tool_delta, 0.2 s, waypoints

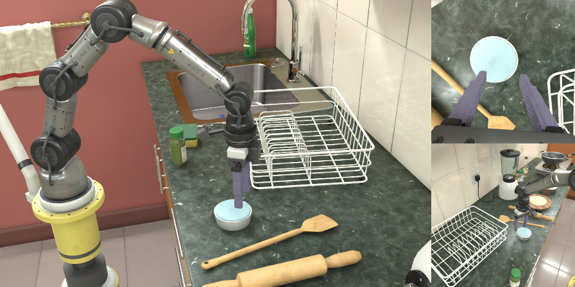R 29 638 910, 0 100 0, 30 0 95, 54. Camera 1562, -2 48 88, 100 5 0

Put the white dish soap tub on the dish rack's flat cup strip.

R490497500500500497500
